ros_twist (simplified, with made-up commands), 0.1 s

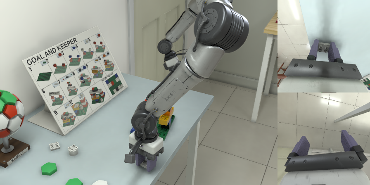R -101 -195 684, -37 36 -85, 37 90 22, 94. L 226 517 773, 0 0 -100, 65 -76 0, 31. Base. Camera 393 1302 1492, -16 -85 -50, -98 19 -1

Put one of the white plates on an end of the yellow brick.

right_twist: {linear: {x: 0.000, y: 0.000, z: 0.000}, angular: {x: 0.00, y: 0.00, z: 0.00}}
right_gripper: {position: 0.094}
left_twist: {linear: {x: -0.051, y: -0.088, z: 0.091}, angular: {x: 0.01, y: -0.01, z: 0.23}}
left_gripper: {position: 0.000}
cmd_vel: {linear: {x: 0.000, y: 0.000}, angular: {z: 0.00}}
